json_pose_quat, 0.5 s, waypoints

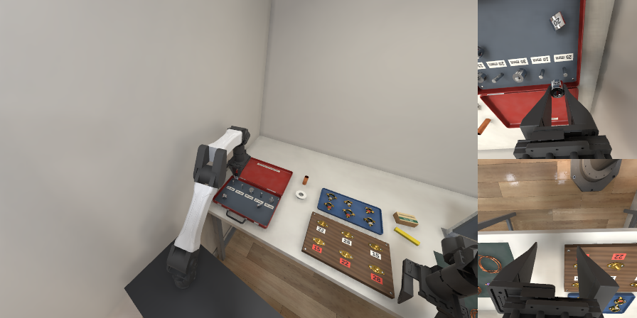R 397 -302 76, 1 -1 -100, 1 100 -1, 75. L 510 432 87, 13 1 -99, -12 99 0, 24. Camera 22 51 713, 62 46 -64, 60 -80 0
{"right": {"position": [0.397, -0.302, 0.076], "rotation": [0.007, 0.006, 1.000, -0.007], "gripper": 0.075}, "left": {"position": [0.510, 0.432, 0.087], "rotation": [0.065, -0.059, 0.996, 0.004], "gripper": 0.024}}

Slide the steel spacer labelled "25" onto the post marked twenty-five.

{"left": {"position": [0.507, 0.449, 0.071], "rotation": [0.066, -0.059, 0.996, 0.006], "gripper": 0.022}}
